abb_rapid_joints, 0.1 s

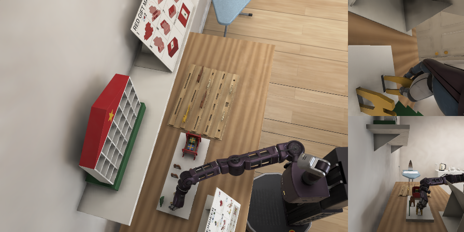R joints 88 -7 -67 13 98 -57 -96, 710 61 82, 55 1 -83, -7 100 -3, 2, tips 12 35 103, 18 52 106, 2 46 106, -10 58 103, -23 59 92. Torso joints 550. Base. Camera 577 332 1794, 7 -42 -90, -100 1 -8
MoveAbsJ [87.6,-7.1,-66.7,13.4,98.3,-57.2,-95.9], vmax, fine, tool0;
g_MoveTo 1.6;
Set_thumb [11.9,34.8,102.8];
Set_index [17.9,52.2,106.0];
Set_middle [1.8,45.8,106.5];
Set_ring [-10.5,58.0,102.6];
Set_little [-23.3,59.2,91.5];
Set_torso [549.5];
Set_base [0.0,0.0,0.0];

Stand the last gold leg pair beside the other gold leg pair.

MoveAbsJ [86.8,-5.6,-66.1,15.6,98.8,-57.8,-96.6], vmax, fine, tool0;
g_MoveTo 0.0;
Set_thumb [12.5,43.9,99.2];
Set_index [17.8,48.9,105.1];
Set_middle [3.4,38.3,103.2];
Set_ring [-10.4,58.5,102.6];
Set_little [-23.2,59.8,91.8];
